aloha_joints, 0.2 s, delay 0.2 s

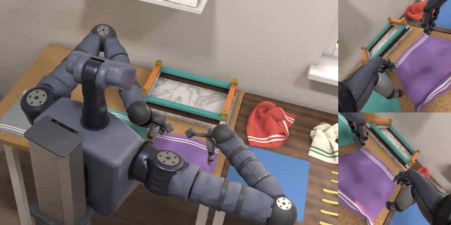R joints 76 81 -79 141 -115 60 -141, 394 -230 853, -2 0 -100, 89 45 -2, 64, tips 15 7 124, 21 86 126, 4 86 125, -13 87 122, -28 89 109. L joints 105 4 -103 131 66 -95 131, 342 -36 852, -1 0 -100, -100 -5 1, 64, tips 15 -7 124, 21 -86 126, 4 -86 125, -12 -87 122, -27 -88 109. Torso joints 563. Base. Camera -729 -630 2144, 65 33 -69, 52 -85 8
[1.834, 0.070, -1.791, 2.285, 1.153, -1.655, 2.287, 0.67, 0.015, -0.007, 0.124, 0.021, -0.086, 0.126, 0.004, -0.086, 0.125, -0.012, -0.087, 0.122, -0.027, -0.088, 0.109, 1.329, 1.418, -1.375, 2.466, -1.999, 1.053, -2.467, 0.66, 0.015, 0.007, 0.124, 0.021, 0.086, 0.126, 0.004, 0.086, 0.125, -0.013, 0.087, 0.122, -0.028, 0.089, 0.109, 0.563, 0.000, 0.000, 0.000]

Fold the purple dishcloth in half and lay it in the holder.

[1.821, 0.055, -1.803, 2.280, 1.138, -1.655, 2.300, 0.67, 0.015, -0.007, 0.124, 0.021, -0.087, 0.126, 0.004, -0.087, 0.125, -0.012, -0.087, 0.122, -0.027, -0.088, 0.109, 1.307, 1.423, -1.386, 2.477, -2.038, 1.037, -2.452, 0.67, 0.015, 0.008, 0.124, 0.021, 0.087, 0.125, 0.004, 0.086, 0.125, -0.013, 0.087, 0.122, -0.028, 0.089, 0.109, 0.563, 0.000, 0.000, 0.000]
